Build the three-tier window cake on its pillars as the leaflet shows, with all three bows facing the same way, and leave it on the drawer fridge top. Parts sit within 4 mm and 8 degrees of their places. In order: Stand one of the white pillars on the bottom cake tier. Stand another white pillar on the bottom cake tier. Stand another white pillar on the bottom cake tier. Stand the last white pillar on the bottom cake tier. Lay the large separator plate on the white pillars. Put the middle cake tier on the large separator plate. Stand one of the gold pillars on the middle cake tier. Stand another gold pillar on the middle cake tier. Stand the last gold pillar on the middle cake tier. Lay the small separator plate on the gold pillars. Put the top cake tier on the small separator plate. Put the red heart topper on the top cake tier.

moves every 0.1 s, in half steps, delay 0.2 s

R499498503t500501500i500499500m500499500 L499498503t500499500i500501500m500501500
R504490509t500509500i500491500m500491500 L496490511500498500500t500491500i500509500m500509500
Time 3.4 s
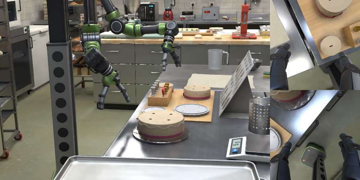C515 R474635709511599490416504446126t500425646i512574647m488574647e442574790 L556624854515598487434500425126t500575645i512426647m488426647e477566903

R513476518499498498500t500512500i500488500m500488500 L494476527499494498500t500488500i500512500m500512500
R528458538497496499500t500511499i500489499m500489499 L489460553499484498500t500489500i500511500m500511500
R546442558497492499500t500510499i500490499m500490499 L483448580501476497500t500489500i500511500m500511500
R559430574497490497500t500511500i500489500m500489500 L478440602501466497500t500489500i500511500m500511500
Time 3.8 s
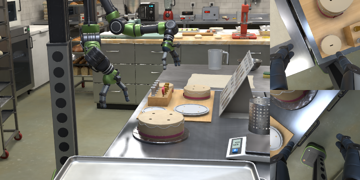C515 R475633710511599490416504446111t500435646i512563647m488563647e442575792 L556622857515598487436500424112t500565646i512436647m488436647e476566903

R568426583497488497500t500512500i500488500m500488500 L476438612502460495500t500489500i500511500m500511500
R571426586496488495500t500512500i500488500m500488500 L478440613502456495500t500489500i500511500m500511500
R572428588496486495500t500512500i500488500m500488500 L478444606502456495500t500489500i500511500m500511500
R574428587496484495500t500512500i500488500m500488500 L480448601502456495500t500489500i500511500m500511500
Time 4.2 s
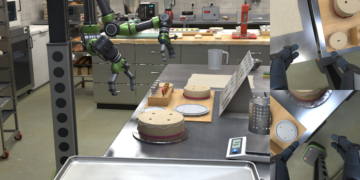C515 R486622723513599488419503441084t500449645i512550647m488550647e442576800 L552612874520598491453502412085t500552646i512449647m488449647e467571910

R574428587496484495500t500512500i500488500m500488500 L480450597502454495500t500489500i500511500m500511500
R574430587496482495500t500512500i500488500m500488500 L481452594502454495500t500489500i500512500m500512500
R573430590495482494500t500501500i500499500m500499500 L482454591502454495500t500488500i500512500m500512500
R573430590495482494500t500510498i500492499m500492499 L482456591504454494500t500488500i500512500m500512500
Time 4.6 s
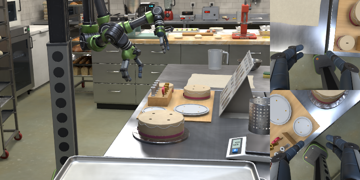C515 R500609738516598486425503434055t500464646i512535647m488535647e440576808 L549603892525597498478503402059t500538646i512463647m488463647e458573915

R575430589495482494500t500505500i500496500m500496500 L483456589504454494500t500495499i500504499m500504499
R575432589497482493500i500495500m500495500 L483456589502454495500t500484495i500513497m500513497
R576432587497482493500t500506499i500495499m500495499 L481456590502454495500t500495499i500503499m500503499
R576432587495482494500t500518494i500486496m500486496 L482456591502454495500t500486495i500511497m500511497
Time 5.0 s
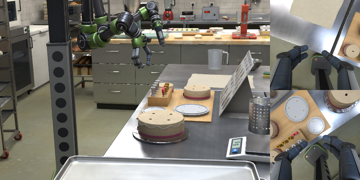C515 R513597753520597485433502426040t500472645i512529646m488529646e437576810 L547595908527596507506505400036t500527645i512474646m488474646e452575917

R576432587496482495500t500505499i500496500m500496500 L481456594504454494500t500504502i500498501m500498501
R575434589496482495500t500494502i500503502m500503502 L482454598504454494500t500495499i500505499m500505499
R575434589496484495500i500507502m500507502 L482454602502454495500t500507503i500496502m500496502
R576434591496486495500 L480452607502454495500
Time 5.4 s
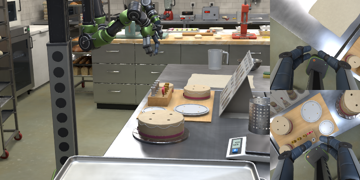C515 R527585769524596484441501419022t500481643i512521645m488521645e440576806 L544587924527595515533505406020t500518643i512481645m488481645e449575918

R578434590498486495500 L479450615502456495500
R575438589498488495500 L478452617503458497500
R573444586498488496500 L477454615503464497500
R558460571 L482468596503472497500
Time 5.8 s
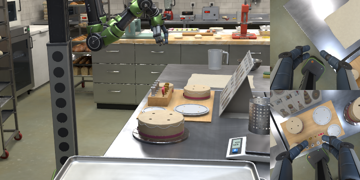C515 R540574784528595483448500414036t500473645i512526646m488526646e450575802 L541579943525594523558504418027t500522645i512478646m488478646e449575920

R543480551499494498500 L485488570503482497500
R521496528 L490500537502490499500
L492502517
hold
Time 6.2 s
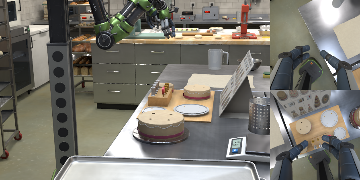C515 R551568796530594483452499412037t500473645i512527646m488527646e462573802 L538575959523593527570503429027t500523645i512478646m488478646e452574924

R497500499
L499500498
hold
hold
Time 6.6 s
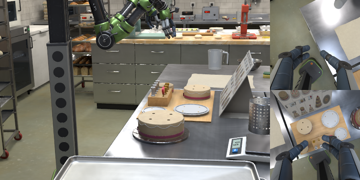C515 R551568797530594484453500412037t500473645i512527646m488527646e462573802 L537575960522593528571504430027t500523645i512478646m488478646e452574924

hold
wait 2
R495498498 L495496498
R495496498
hold
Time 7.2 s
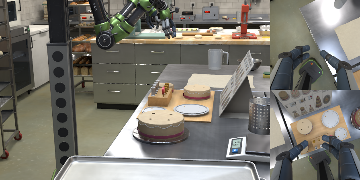C515 R551568797530594484453500412037t500473645i512527646m488527646e462573802 L538575960522593528571504429027t500523645i512478646m488478646e452574924

R497498499
hold
hold
hold
B500496499
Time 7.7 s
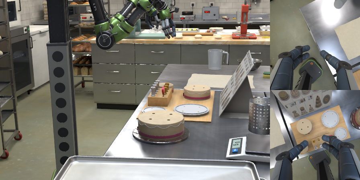C515 R551568797530594484453500412037t500473645i512527646m488527646e462573802 L537575960522593528571504429027t500523645i512478646m488478646e452574924

B499490498
B498483496
B496477495
B496470493
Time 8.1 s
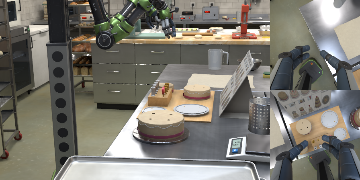C515 R551568795530594483452499412037t500473645i512527646m488527646e462573800 L538575958522594527570504429027t500523645i512478646m488478646e452574922

B495464491
B494458490
B493453489
B493448488
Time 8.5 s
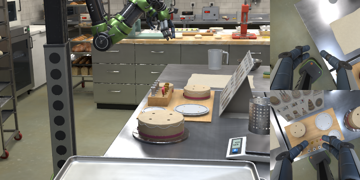C515 R548568778530594483450500413037t500473645i512527646m488527646e460573787 L538575941523593527569504428027t500523645i512478646m488478646e452574910

B492444487
B492440486
B491436485
B491433484
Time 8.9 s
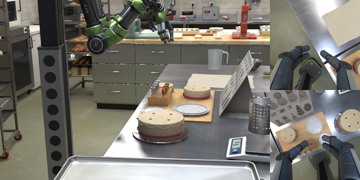C515 R542568751529594482447500415037t500473645i512527646m488527646e454573764 L538575915524593526566504425027t500523645i512478646m488478646e451574887

B490431484
B490430484
B490428483
B490428483
